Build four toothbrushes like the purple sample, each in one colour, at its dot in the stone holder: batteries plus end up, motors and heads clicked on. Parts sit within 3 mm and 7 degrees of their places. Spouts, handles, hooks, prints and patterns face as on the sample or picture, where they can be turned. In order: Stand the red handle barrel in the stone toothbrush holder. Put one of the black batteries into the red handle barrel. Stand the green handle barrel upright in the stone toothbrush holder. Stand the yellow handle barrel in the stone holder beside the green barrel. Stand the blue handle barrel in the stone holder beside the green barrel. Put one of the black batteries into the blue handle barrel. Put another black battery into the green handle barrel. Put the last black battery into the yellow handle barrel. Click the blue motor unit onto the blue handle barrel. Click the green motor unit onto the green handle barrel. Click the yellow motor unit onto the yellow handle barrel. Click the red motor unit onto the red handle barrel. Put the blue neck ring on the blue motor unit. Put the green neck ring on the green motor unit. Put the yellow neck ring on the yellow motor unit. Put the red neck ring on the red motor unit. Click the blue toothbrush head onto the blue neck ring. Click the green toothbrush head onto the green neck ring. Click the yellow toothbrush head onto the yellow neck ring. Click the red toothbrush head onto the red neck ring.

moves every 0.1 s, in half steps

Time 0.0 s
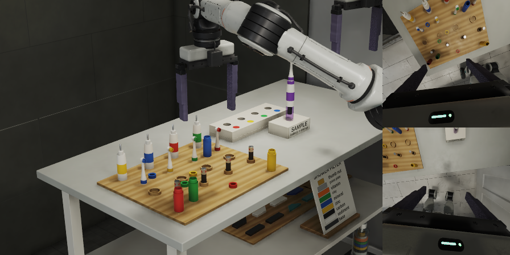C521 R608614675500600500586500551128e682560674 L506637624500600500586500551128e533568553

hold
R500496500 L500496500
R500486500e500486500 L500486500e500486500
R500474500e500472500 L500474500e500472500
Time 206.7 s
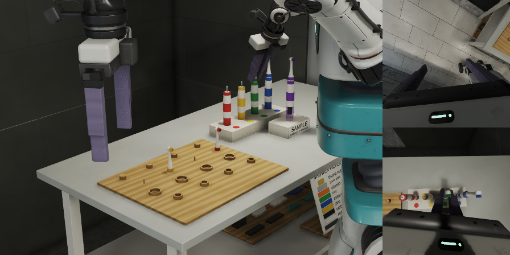C521 R546655757474590536582500557016e626563706 L466599488500600500516500599128e537530463

R504514496
R502508496
R502502496496500498520
R502500498498500498500
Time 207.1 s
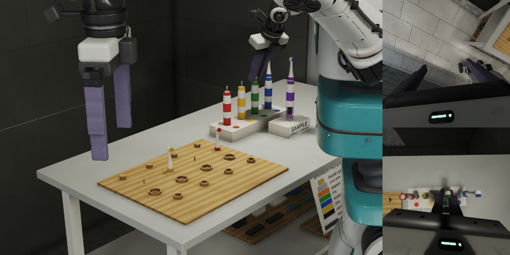C521 R547655757475590535582500557015e626563706 L466599488500600500516500599128e537531463

hold
hold
hold
hold
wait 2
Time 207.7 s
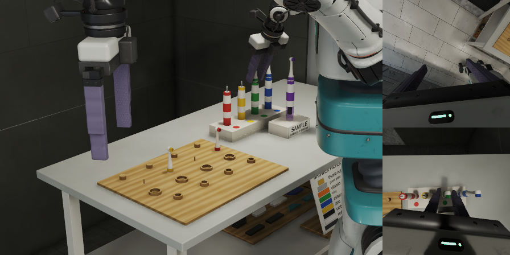C521 R547655756476591535582500558035e626563706 L466599488500600500516500599128e537530463

R507492488
R510482473
R503476446498498500500
R489478421498496498500e514500493
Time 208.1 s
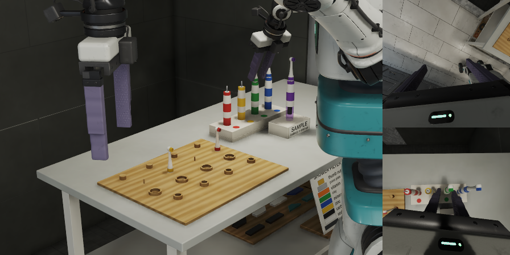C521 R548652750475591534581500558035e630561704 L466599488500600500516500599128e537530463

R467488412498496498500
R447500413496496498500
R439510414494496496500
R435512416494496496500
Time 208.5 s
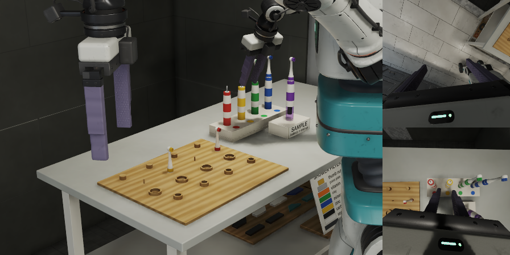C521 R538651731477592531580500560035e625564707 L466599488500600500516500599128e537530463

R433512418496494498500
R433514418496494498500
R433514418496494498500
R433514420496494496500
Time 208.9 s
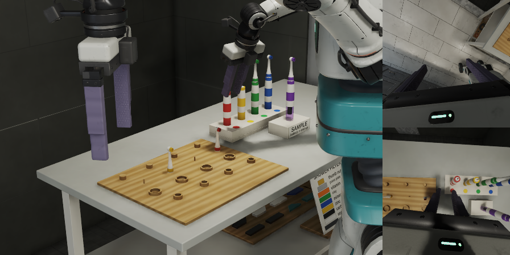C521 R523654713477593528577500564035e609570711 L466599488500600500516500599128e537530463

R433514420496494496500
R433512418494494498500
R433512418494494498500
R433512420496494498500e405528486
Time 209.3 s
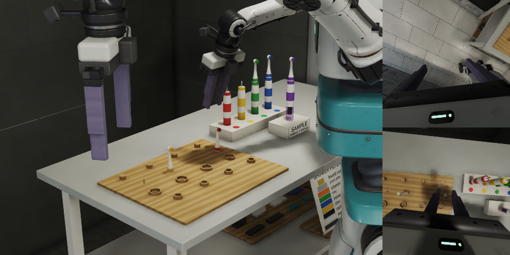C521 R509657695479595524574500567035e589578712 L466599488500600500516500599128e537530463

R433512420496494498500e407524480
R433512420496494498500e408526472
R435514418496496498500e410524466
R433514418496496498500
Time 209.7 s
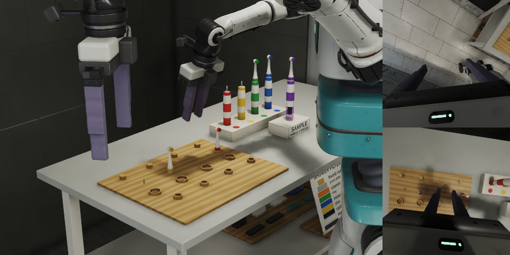C521 R494660677481596521572500570035e568584706 L466599488500600500516500599128e537530463

R435516420496496498500
R438520426496496500500
R451526443498496500500
R468530462
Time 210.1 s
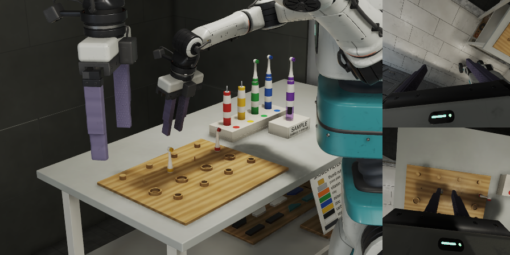C521 R481664661482597518570500572035e552589695 L466599488500600500516500599128e537530463

R485528481
R496526494
R500516500
hold
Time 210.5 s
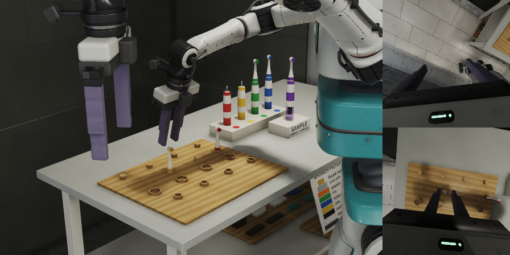C521 R479669659482597518569500572035e549591693 L466599488500600500516500599128e537530463

hold
hold
hold
R500514500
R502530500
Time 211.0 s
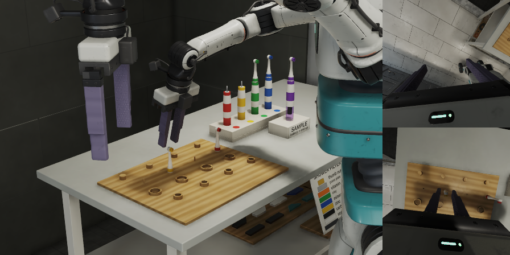C521 R479671659481597518569500572035e549592693 L466599488500600500516500599128e537530463

R502554500500498500500
R502570498
R500570498
R500560500
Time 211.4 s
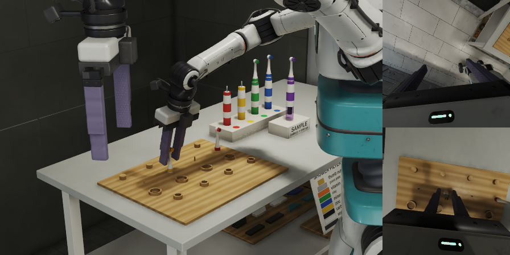C521 R479685659482597518569500573035e549597690 L466599488500600500516500599128e537530463

R500544500
R500528500
R500512500
hold
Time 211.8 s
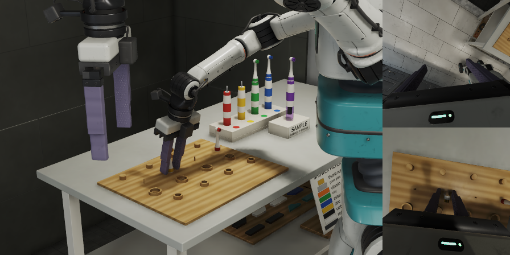C521 R479691659481597518569500573035e549600689 L466599488500600500516500599128e537530463

hold
R500500500500500500465
hold
hold
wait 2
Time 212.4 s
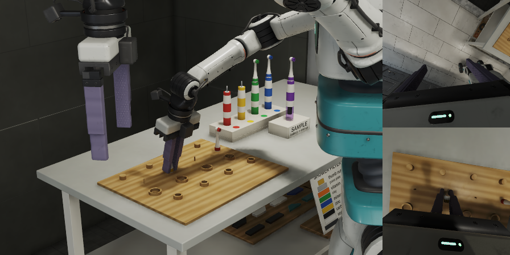C521 R479691659481597518569500573016e549600689 L466599488500600500516500599128e537530463

hold
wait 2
R500484500
R500466502
R505452510
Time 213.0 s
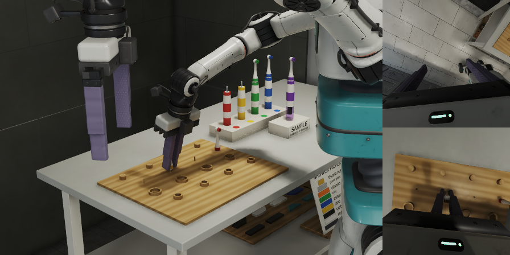C521 R479687659481597518569500573016e549599690 L466599488500600500516500599128e537530463

R515446521
R529444544
R542446565
R549452577
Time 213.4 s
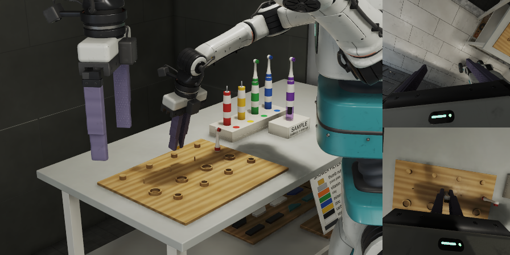C521 R485675668481597518569500573016e557592698 L466599488500600500516500599128e537530463

R553458581
R553462581
R553462581500502500500
R553460581
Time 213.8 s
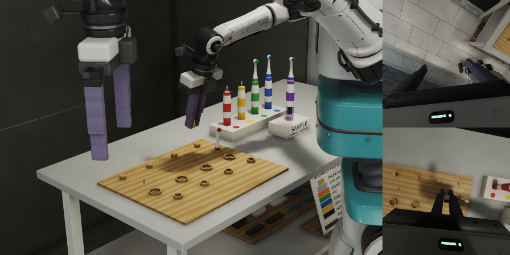C521 R497666686481597518569501572016e575584708 L466599488500600500516500599128e537530463

R553460581
R551462581
R553462579
R553462579
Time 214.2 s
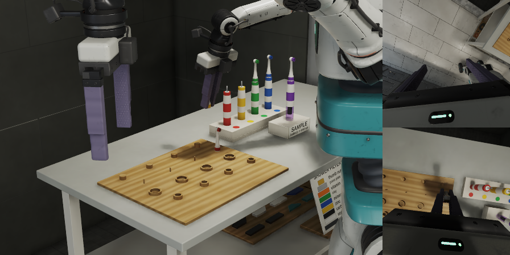C521 R509657703481597517569501572016e592577712 L466599488500600500516500599128e537530463

R553462581500502498500
R553462583
R553460581
R553462581
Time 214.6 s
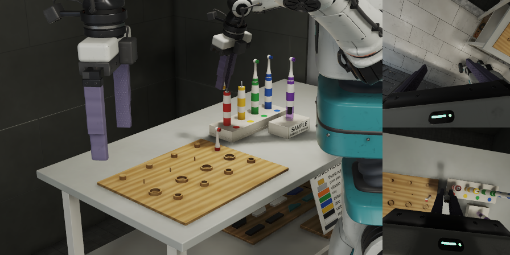C521 R520649721482597517570500572016e607571712 L466599488500600500516500599128e537530463

R553464581
R551472581
R549484577
R538508558e522500495
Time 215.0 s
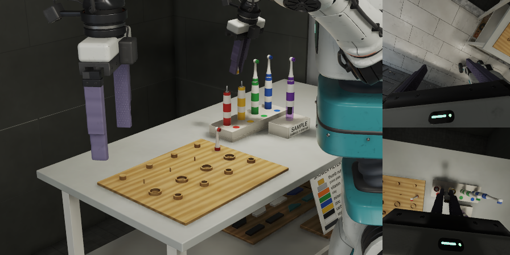C521 R532643739481597517570501572016e616567710 L466599488500600500516500599128e537530463

R524528536
R509534517
R504530504
R500516498
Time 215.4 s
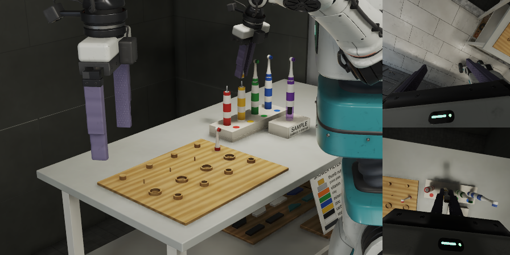C521 R535649744482597518570500572016e617568710 L466599488500600500516500599128e537530463

hold
R500500500
hold
hold
R500510498
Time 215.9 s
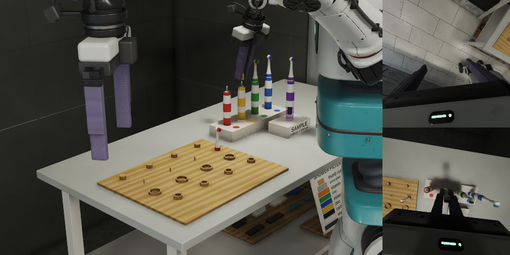C521 R535649744482597518570500572016e617568710 L466599488500600500516500599128e537530463

R502520498
R502524500
R500520500
R500514498
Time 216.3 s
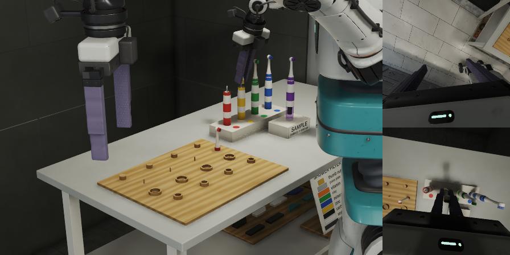C521 R535653743481597518570500572016e616568710 L466599488500600500516500599128e537530463

R500510500
hold
hold
R502510500
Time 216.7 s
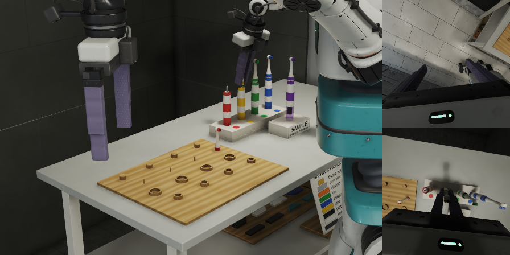C521 R535654744481597518570500572016e616568710 L466599488500600500516500599128e537530463

R500516500
R502522500
R502528500
R504532498
